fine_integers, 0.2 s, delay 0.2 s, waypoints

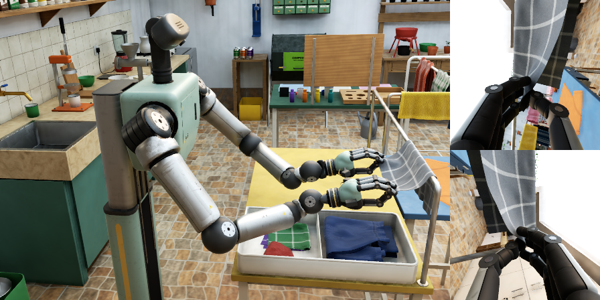R 763 -116 270, 97 -1 25, -25 0 97, 0, tips 0 -9 146, 23 -4 144, 0 6 149, -23 -4 145. L 762 110 269, 97 0 24, 24 1 -97, 0, tips 0 7 146, 23 1 145, 0 -8 149, -23 2 145. Base. Camera 507 -1314 869, -18 91 -37, 98 18 -4
76276,-11613,27011,10246,10210,13089,0,0,-935,14570,2303,-438,14436,0,565,14895,-2303,-426,14483,76179,10992,26876,-10218,10277,-13110,0,0,708,14612,2303,55,14461,0,-791,14931,-2303,190,14462,0,0,0

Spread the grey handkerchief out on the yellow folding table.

74994,-11618,30436,10631,10540,12929,0,0,-3,14153,2303,-411,14495,0,-496,14472,-2303,-440,14483,74868,10927,30140,-10538,10661,-12895,0,0,-473,14056,2303,67,14463,0,517,14389,-2303,142,14505,7,61,2
